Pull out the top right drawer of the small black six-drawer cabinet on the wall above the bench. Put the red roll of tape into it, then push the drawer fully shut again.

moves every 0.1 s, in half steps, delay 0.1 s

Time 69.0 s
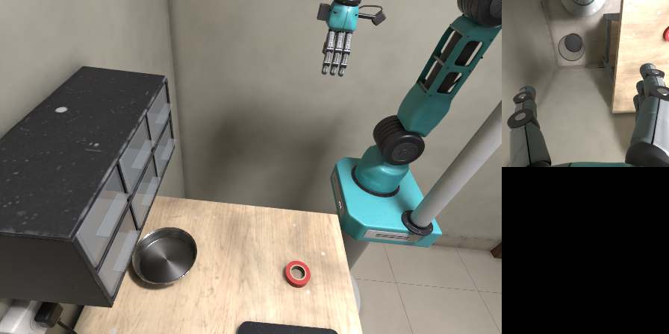C543 R554566429500600500494500400105t500436622i519562623m500562623r481562623

hold
R499500498t500503500i500496500m500496500r500496500
R494502495500504503500t500507500i500493500m500493500r500493500
R486504488499508508500t500510500i500490500m500490500r500490500
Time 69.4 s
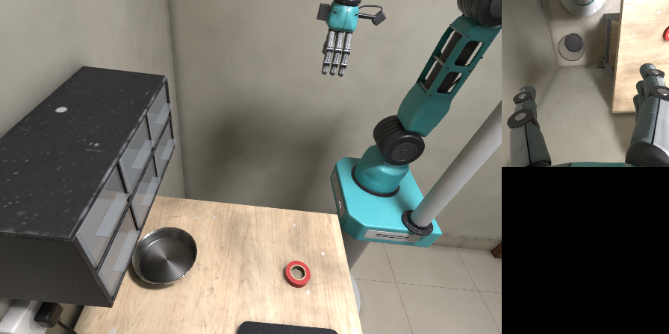C543 R554566429500600500494500400105t500438622i519560624m500560624r481560624

R479504481499510513500t500511499i500490499m500490499r500490499
R473504473499516518500t500509499i500490499m500490499r500490499
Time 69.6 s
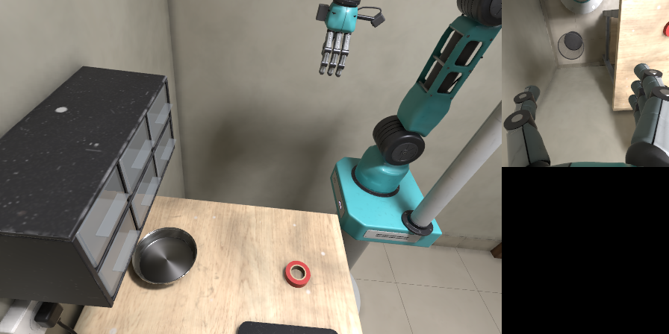C543 R552566428497600500491500400097t500442622i519555624m500555624r481555624

R464506464497520522500t500508500i500490500m500490500r500490500
R458508459493524525500t500506500i500489500m500489500r500489500
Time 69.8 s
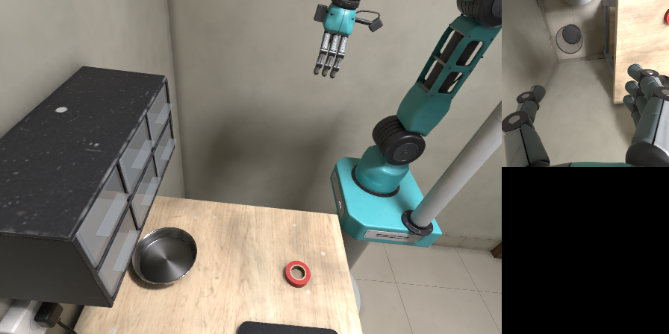C543 R548567424488599500483498401082t500450622i519547623m500547623r481547623

R452508456490524527500t500506500i500488500m500488500r500488500
R451506454489524528500t500507500i500488500m500488500r500488500
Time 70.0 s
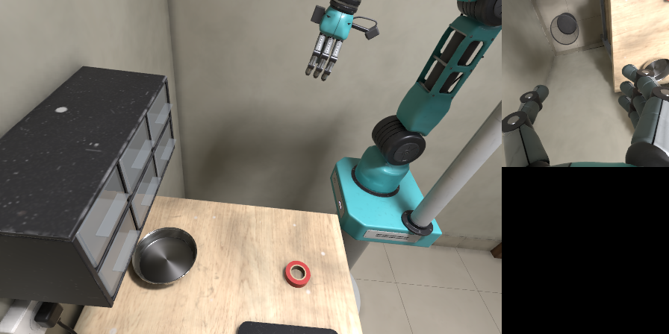C543 R543568420479598499475493403073t500453622i519541623m500541623r481541623

R453508453489526528500t500508499i500488500m500488500r500488500
R452508456487526527500t500509499i500488500m500488500r500488500
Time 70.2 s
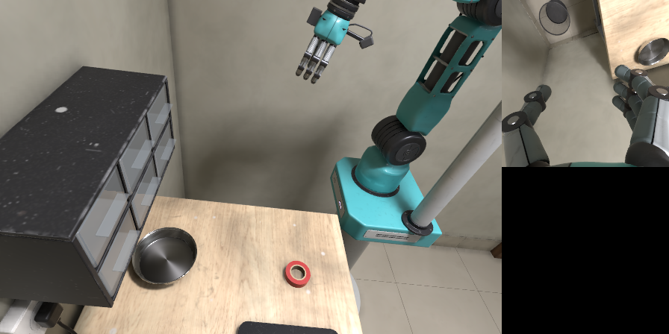C543 R537569414469595497467486407063t500456622i519534623m500534623r481534623

R454506457485524526500t500510500i500488500m500488500r500488500
R454506457483522527500t500510500i500495500m500495500r500495500
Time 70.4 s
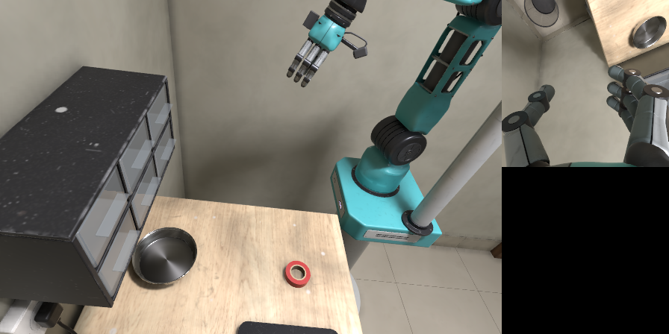C543 R533569411462592497461481410054t500459622i519529623m500529623r481529623

R454508457483522527500t500510500i500495500m500495500r500495500
R452508458482524526500t500511500
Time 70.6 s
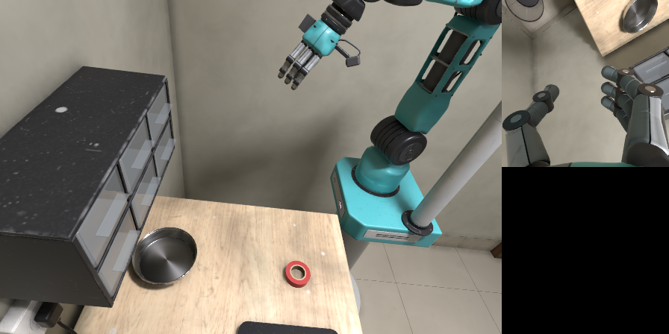C543 R527570405450586494455468416042t500466622i519523623m500523623r481523623

R452506458482524526500t500511500
R455506459480522527500t500507499i500495499m500495499r500495499
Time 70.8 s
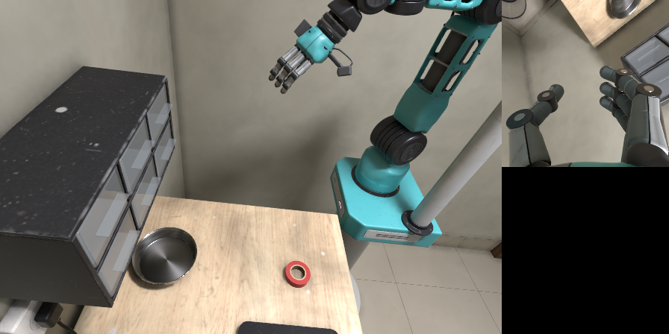C543 R523571401443582494452461422036t500470622i519522623m500522623r481522623

R455508459480520527500t500501500i500499500m500499500r500499500
R454508462479520525500t500502500
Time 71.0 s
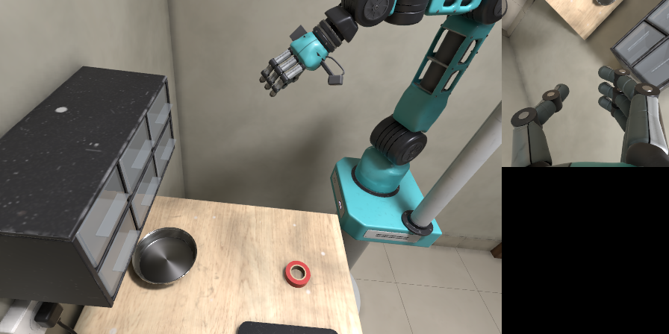C543 R516571396433574493450448431028t500476622i519519623m500519623r481519623

R454508462479520525500t500505499i500499500m500499500r500499500
R454508462480520527500t500513496i500494498m500494498r500494498
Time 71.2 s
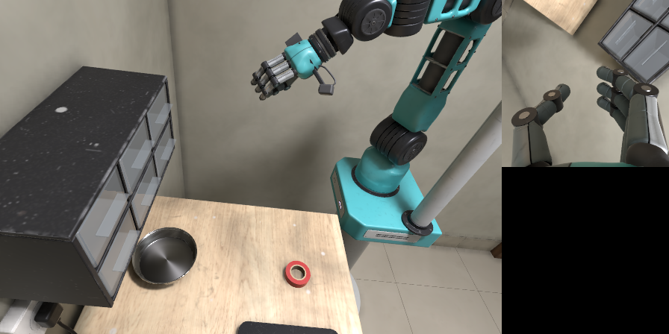C543 R512572392427568493450440437028t500475622i519519623m500519623r481519623

R453508460480520527500t500502500i500501500m500501500r500501500
R454508462477518527500
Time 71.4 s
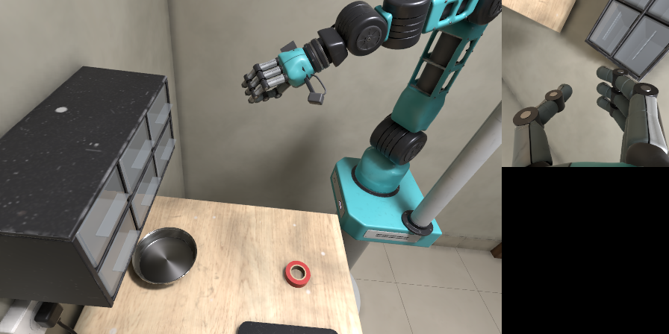C543 R505573387419558495452429448019t500482620i519517622m500517622r481517622

R454510464477516527500
R455510466479516528500
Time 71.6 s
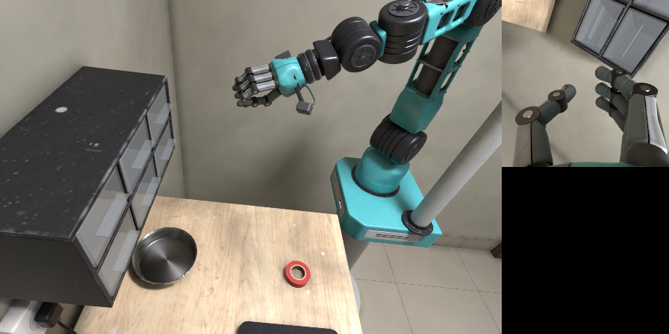C543 R502573384414552495455422456022t500481621i519518623m500518623r481518623

R455510466479516528500
R455510466477516529500
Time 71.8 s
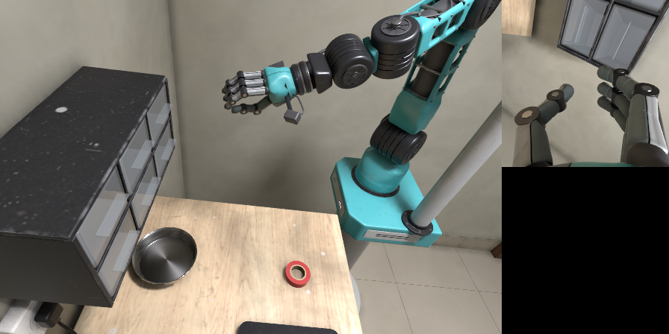C543 R495574379408540498463413467025t500479621i519520623m500520623r481520623

R455510466477514529500
R456510468477512529500
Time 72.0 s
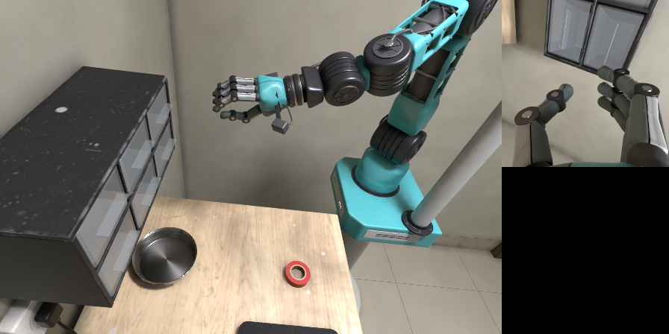C543 R490575376404529500472407477026t500479621i519520623m500520623r481520623

R457510469477510529500
R459510471480508527500
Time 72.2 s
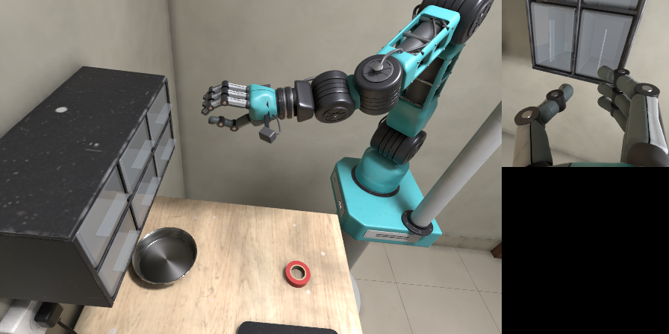C543 R485576372402519502481403486026t500479621i519520623m500520623r481520623

R457510475483506525500
R461508481487504519500
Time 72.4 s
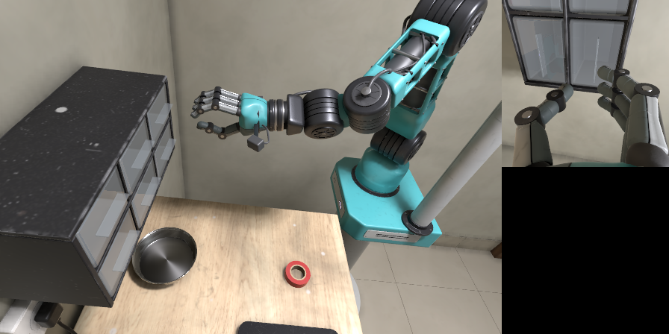C543 R482577370401511504488401492026t500479621i519520623m500520623r481520623

R466506488491502514500
R475504493494502509500
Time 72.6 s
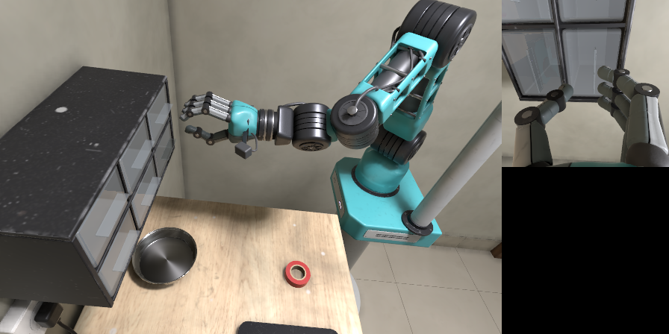C543 R477577367400503505497400499026t500479621i519520623m500520623r481520623

R483504497
R491500502
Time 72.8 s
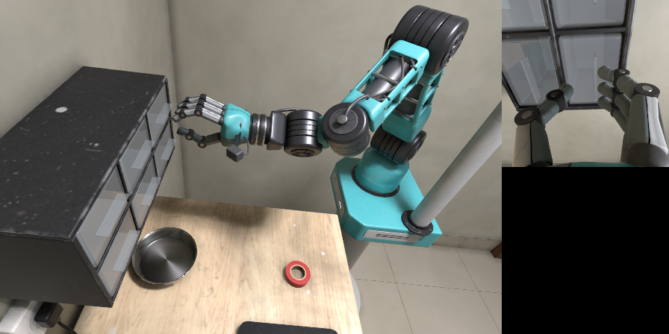C543 R475578366400500505500400500026t500479621i519520623m500520623r481520623

hold
hold
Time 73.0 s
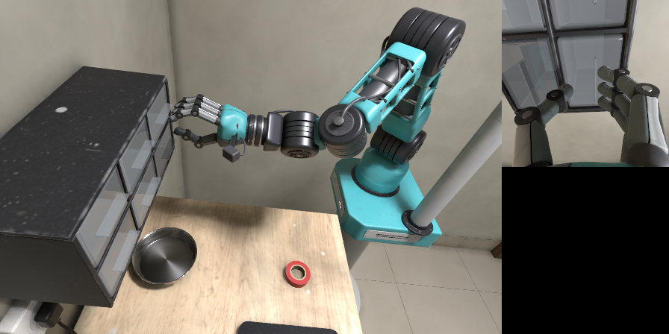C543 R473578367400500506500400500026t500479621i519520623m500520623r481520623

hold
R497496500t500503500i500497500m500497500r500497500
R496492501t500503499i500499500m500499500r500499500
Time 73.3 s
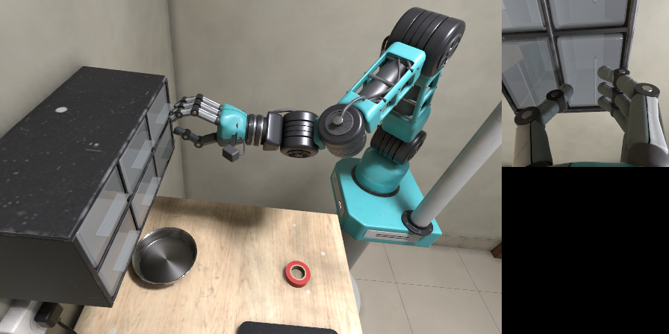C543 R473578367400500506500400500026t500479621i519520623m500520623r481520623

R497490502t500511497i500494499m500494499r500494499
R497490502t500502500i500498500m500498500r500498500
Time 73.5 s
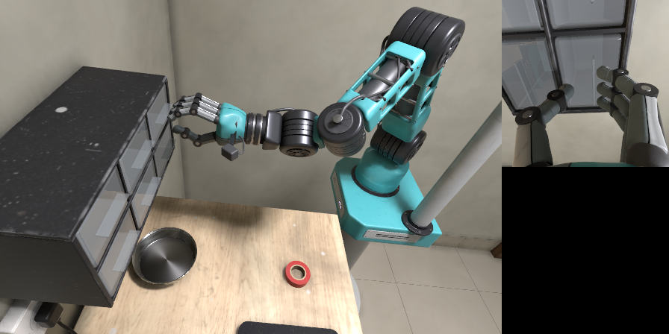C543 R473577367400500506500400500022t500481621i519519623m500519623r481519623

R494492502t500504499i500497499m500497499r500497499
R494492502t500510496i500494498m500494498r500494498
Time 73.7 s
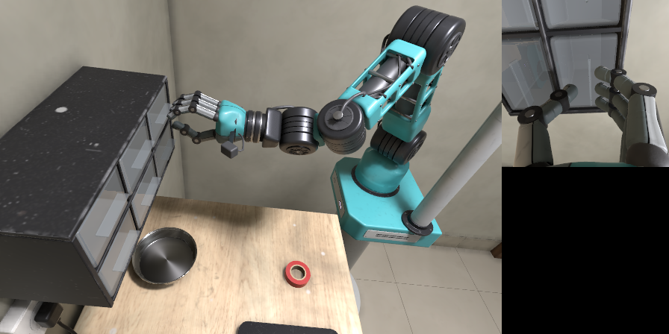C543 R472576367400500505500400500016t500485620i519516623m500516623r481516623

R491494502t500498502i500500501m500500501r500500501
R491498502t500496502
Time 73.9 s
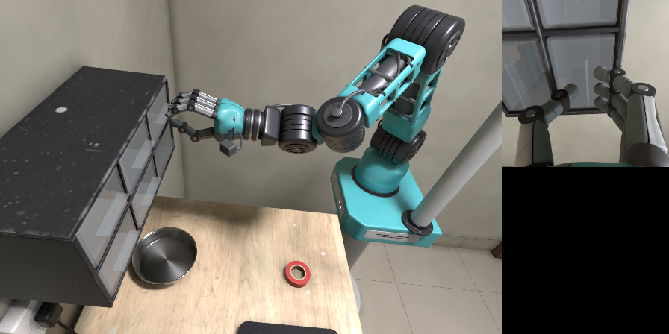C543 R472575367400500505500400500010t500488619i519514622m500514622r481514622

R488502501
R488500501
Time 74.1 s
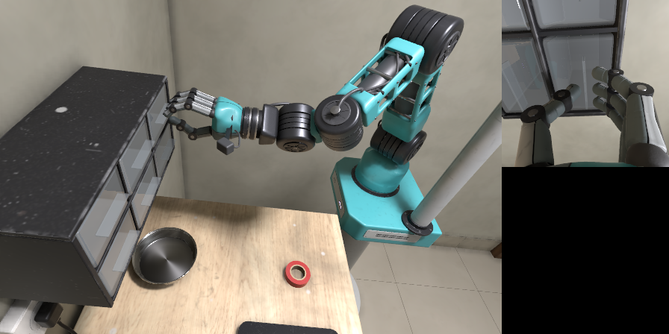C543 R471575367400500505500400500015t500485621i519515623m500515623r481515623

R488500501
R490500500
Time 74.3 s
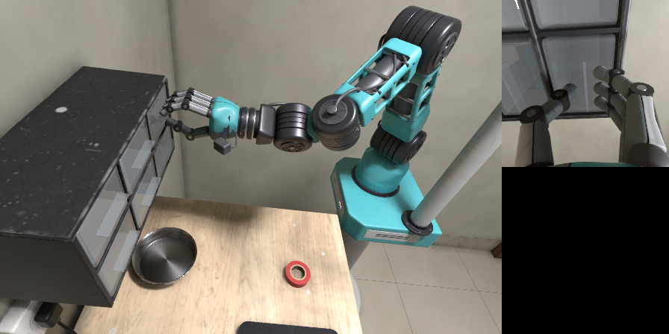C543 R469575367400500506500400500017t500484621i519516623m500516623r481516623

R490500500
R488500501
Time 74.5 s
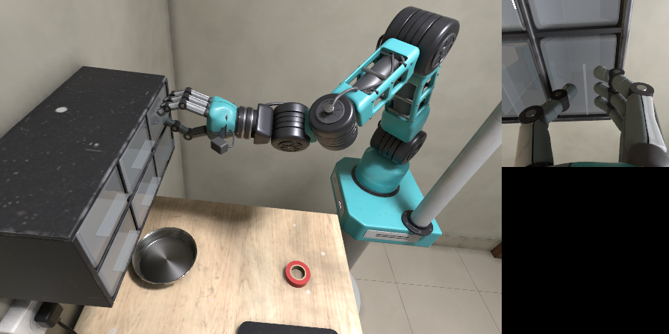C543 R468575367400500506500400500017t500483622i519516623m500516623r481516623

R500500500
Ri500501500m500501500r500501500
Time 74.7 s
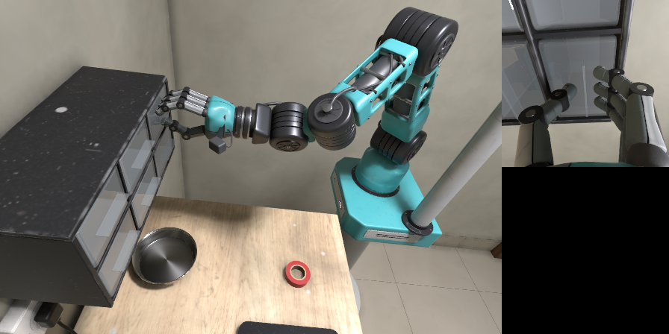C543 R468575367400500505500400500017t500483622i519515623m500515623r481515623

hold
hold
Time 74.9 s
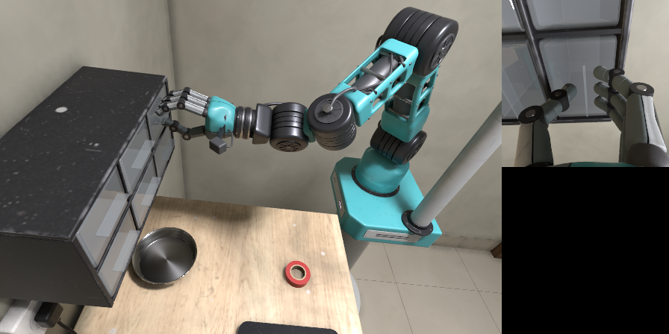C543 R468575367400500505500400500018t500483622i519516623m500516623r481516623

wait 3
Rt500504500i500496500m500496500r500496500
Rt500505500i500495500m500495500r500495500
Ri500495500m500495500r500495500
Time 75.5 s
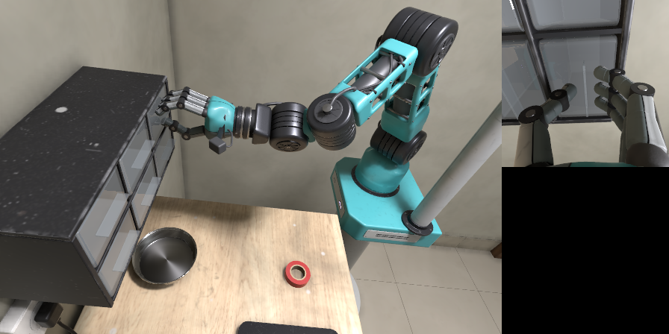C543 R468575367400500505500400500015t500484622i519515623m500515623r481515623

Rt500505500i500495500m500495500r500495500
Rt500505500i500495500m500495500r500495500
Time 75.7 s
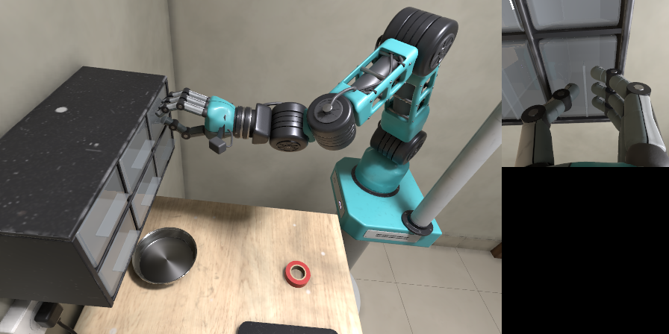C543 R468575367400500505500400500010t500487622i519512623m500512623r481512623

Rt500505500i500495500m500495500r500495500
Rt500505500i500495500m500495500r500495500
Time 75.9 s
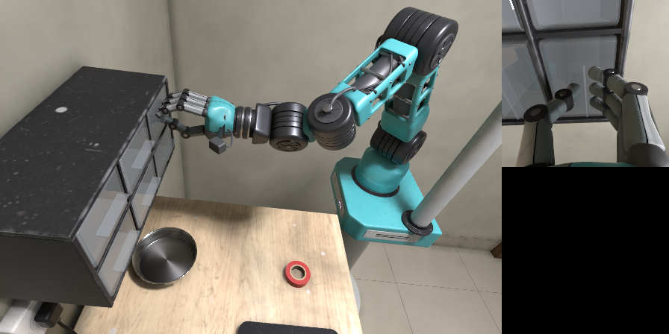C543 R468575367400500505500400500006t500489622i519510623m500510623r481510623

Rt500505500i500495500m500495500r500495500
Rt500501499i500499499m500499499r500499499
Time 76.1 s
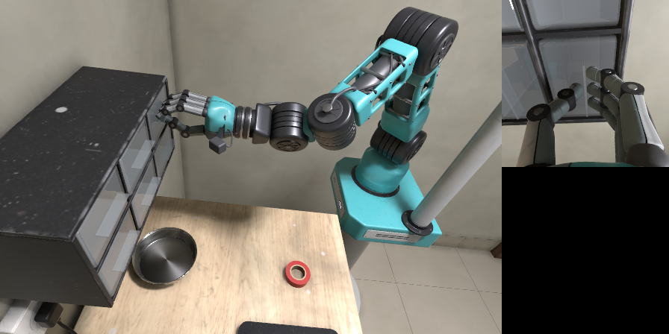C543 R468575367400500505500400500001t500491622i519507624m500507624r481507624

Rt500511494i500494497m500494497r500494497
Rt500520488i500489494m500489494r500489494
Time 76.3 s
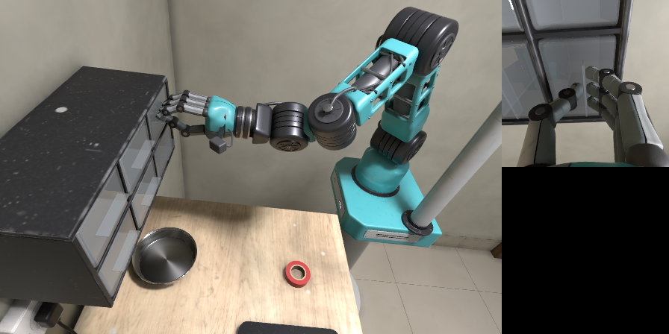C543 R468575367400500505500400500000t500491622i519507624m500507624r481507624

Rt500525484i500486493m500486493r500486493
hold
Ri500486493m500486493r500486493
Rt500523485
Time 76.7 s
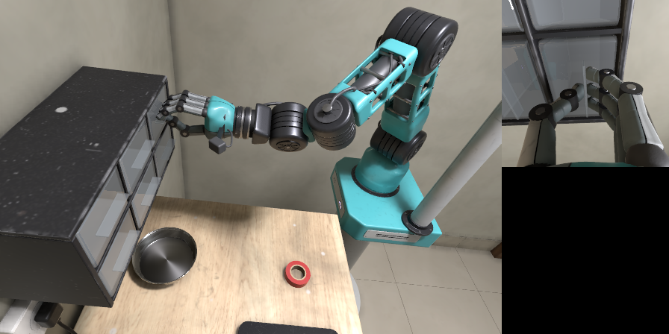C543 R468575367400500505500400500000t500494621i519506623m500506623r481506623

hold
R503500500
R504500499
R516500498
R533500498
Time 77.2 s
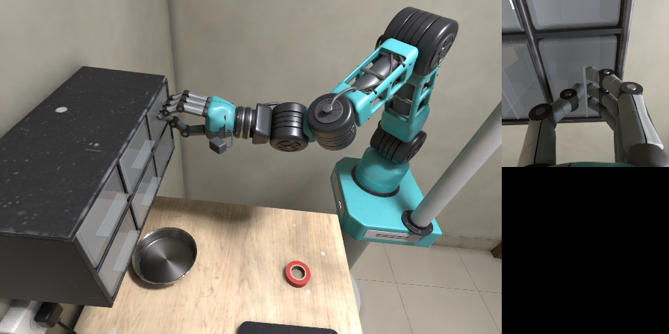C543 R468575367400500506500400500000t500494621i519506623m500506623r481506623

R552500496
R571502495
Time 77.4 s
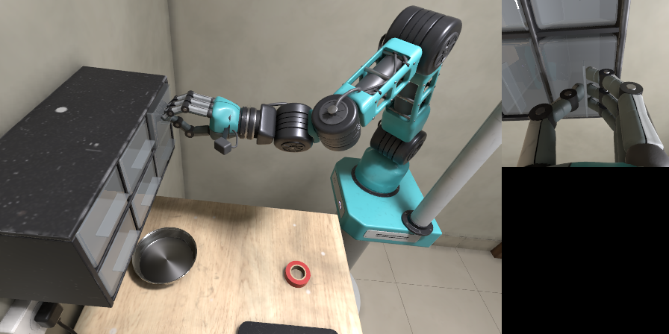C543 R471575367400500505500400500000t500494621i519506623m500506623r481506623

R580502494
R582502494
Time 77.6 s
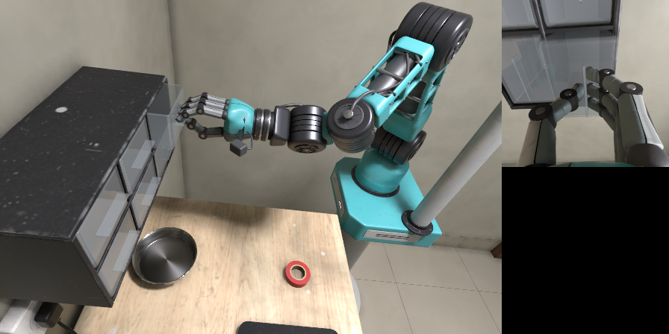C543 R481575367400500505500400500000t500494621i519506623m500506623r481506623

R576500496
R564500495
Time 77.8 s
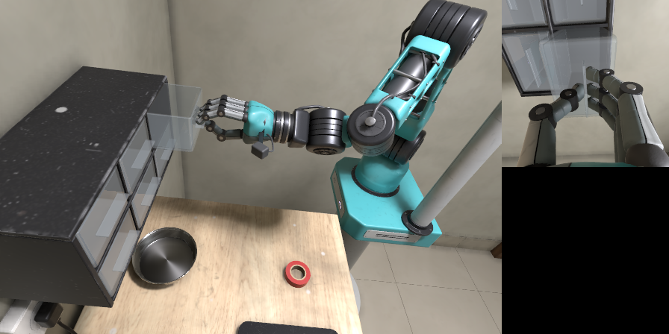C543 R490575366400500505500400500000t500494621i519506623m500506623r481506623

R545500497
R526500498
